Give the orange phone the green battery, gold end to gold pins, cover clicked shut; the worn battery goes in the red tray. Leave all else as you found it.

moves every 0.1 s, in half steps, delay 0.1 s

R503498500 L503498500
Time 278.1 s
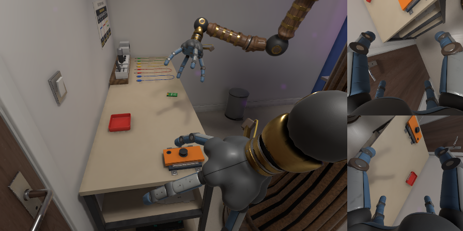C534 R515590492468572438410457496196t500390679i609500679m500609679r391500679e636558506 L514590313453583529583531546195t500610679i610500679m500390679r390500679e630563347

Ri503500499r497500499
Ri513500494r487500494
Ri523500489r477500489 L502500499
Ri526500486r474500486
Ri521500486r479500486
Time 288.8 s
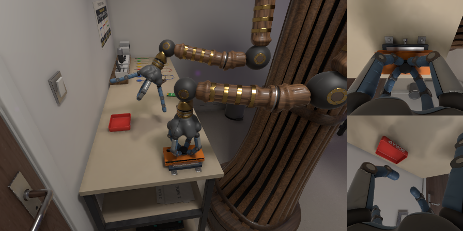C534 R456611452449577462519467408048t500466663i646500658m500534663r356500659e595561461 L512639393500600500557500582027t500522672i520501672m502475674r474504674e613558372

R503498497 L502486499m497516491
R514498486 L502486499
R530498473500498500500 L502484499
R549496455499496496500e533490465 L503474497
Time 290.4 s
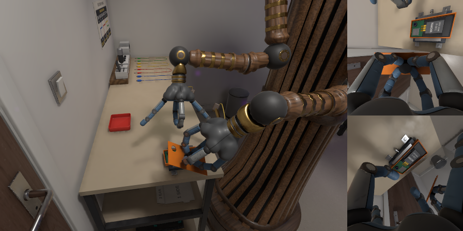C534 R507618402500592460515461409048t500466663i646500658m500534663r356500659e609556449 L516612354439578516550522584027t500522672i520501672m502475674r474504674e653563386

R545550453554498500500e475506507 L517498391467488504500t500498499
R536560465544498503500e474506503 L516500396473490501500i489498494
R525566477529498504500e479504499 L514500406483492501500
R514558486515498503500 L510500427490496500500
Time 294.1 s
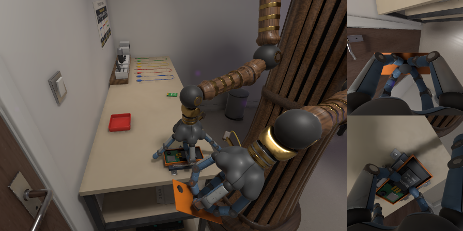C534 R516646392500600500516500401037t500472662i640500663m500529662r364500666e601558451 L520612320437577493543542580027t500522672i520501672m502475674r474504674e651563383

R503498503i492500506r504500503 Lt501498499
R503494503i492500505r504500502 Lt501498499r518493490
R503492503t500518487i492500505r506500504 Lt501498499
R503488503i493500504r504500503e505496493 Lt501498499
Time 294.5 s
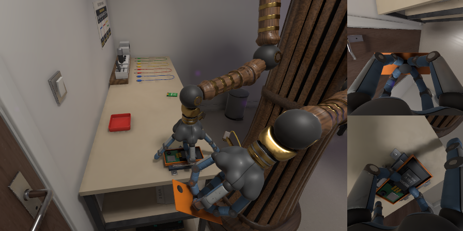C534 R516646392500600500516500401037t500472663i631500669m500529663r369500670e601558451 L520612320437577493543542580027t500522672i520501672m502475674r474504674e651563383

R501480502i493500504r505500503 Lt501498499
R500472503498502501500i494500503r502500501 Lt501498499
R494452508496504501500i495500502r500500499 Lt501498499
R486432514490506498500i496500502r501500500 Lt501498499
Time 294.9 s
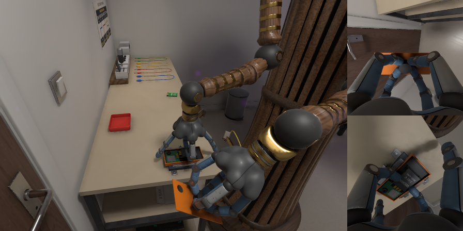C534 R516641393499600499515499401037t500472663i621500675m500529663r375500673e603558451 L520612320437577493543542580027t500522672i520501672m502475674r474504674e651563383

R470418527473510496500i496500502r503500502e516496495 Lt501498499
R453418541456512497500i496500502r506500503e524494491 Lt501498499
R444430548444514501500e520494489 Lt501498499
R436446555441514507500r502500501e510496490 Lt501498499
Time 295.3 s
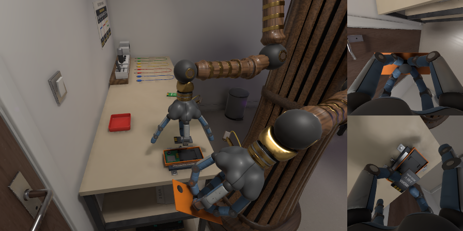C534 R508624398500597475508475403037t500472663i617500677m500529663r379500675e608557449 L520612320437577493543542580027t500522672i520501672m502475674r474504674e651563383

R427456562446518513500r502500501e497498490 Lt501499499
R416462568455522518500e485500494 Lt501499499
R409470572475524520500e477504501 Lt501498500
R404476573494528521500e471508508 L501500502t501498500
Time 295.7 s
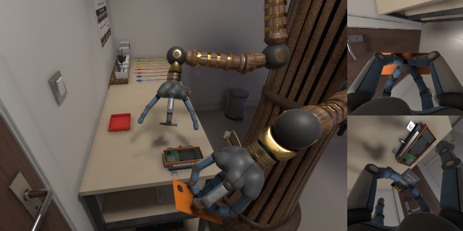C534 R494615408487582445501444417037t500472663i616500677m500529663r381500676e607556448 L520612320437577493543542580028t500523672i520501672m502475674r474504674e651563383

R403484571504530520500e470508511 Lt501498500
R400490571508532519500e470508514 Lt501499499m494517491
R400498571511532520500e468508518 Lt501499499
R403504568515530519500e466510522 Lt501498499
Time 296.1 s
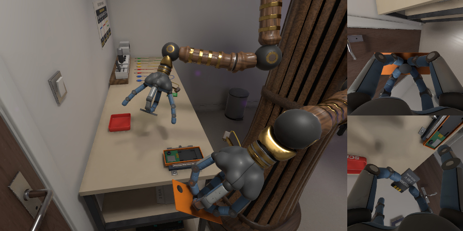C534 R468611426462578451490444418037t500472663i616500677m500529663r382500676e598559452 L520612320437577493543542580027t500522672i520501672m502475674r474504674e651563383

R417506557520526509500e457514535 Lt501498499r518492490
R433508544522522498500e446516554 Lt501498499
R439508539522518495500 Lt501498499
R453506531519514492500
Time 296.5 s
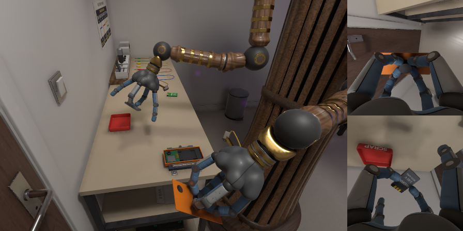C534 R450613438452582470477455414037t500472663i616500677m500529663r382500676e586562464 L520612320437577493543542580027t500522672i520501672m502475674r474504674e651563383

R471506521514508489500 Lt501499500m493517491
R484510515511504488500 Lt501499500
R486508514508504488500
R483506514508504488500 Lt501498499i489499494
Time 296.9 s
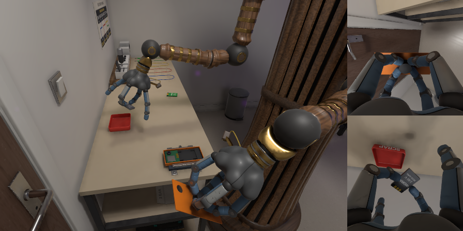C534 R444615443458589482468467411037t500472663i616500677m500529663r382500676e571562487 L520612320437577493543542580027t500522673i520501672m502475674r474504674e651563383

R480504514508504488500 Lt501498499
R480504511507504487500 Lt501498499
R480506514509504485500 Lt501499499
R471514521508504478500 Lt501499499
